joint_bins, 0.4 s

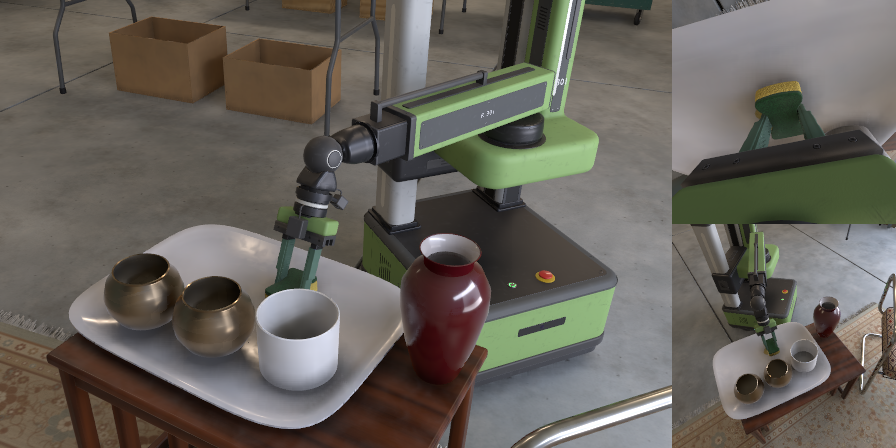R joints 73 59 9 -67 -21, 281 -641 475, 25 -34 -91, 81 59 0, 44. Torso joints 207. Camera 1305 -988 1253, -79 34 -51, 38 92 2

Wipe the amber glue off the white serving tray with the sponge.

126 142 125 122 131 95 128
